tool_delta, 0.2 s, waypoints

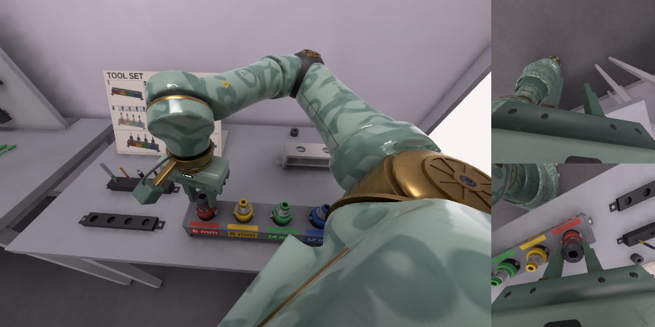R -94 311 196, -6 100 1, -96 -6 26, 35. L -433 258 -217, 0 100 0, -68 0 74, 35. Base. Head -46 46. Camera 1310, 0 72 70, 100 0 0

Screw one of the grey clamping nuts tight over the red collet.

R500500504506500500490 L500500500
